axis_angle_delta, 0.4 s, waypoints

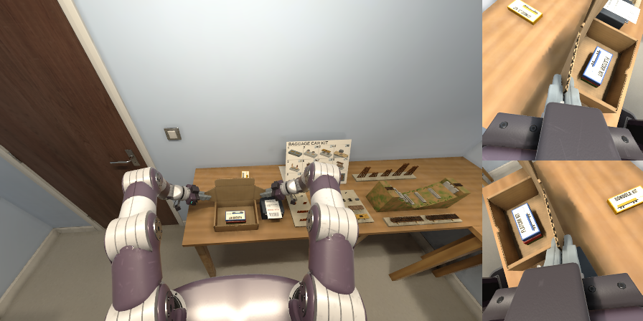R 564 -156 146, 26 73 -64, 94 -33 0, 6. L 562 145 148, 27 -72 -63, -94 -35 0, 6. Base. Camera 27 -5 918, 72 -4 -69, -6 -100 0

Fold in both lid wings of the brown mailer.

right position: -1.2 0.9 0.0; rotation: 0.01 0.03 -1.00 17.7; gripper: 0.0
left position: -1.3 -0.8 -0.1; rotation: -0.01 0.00 1.00 17.1; gripper: 0.0
base: 0.0 0.0 0.0
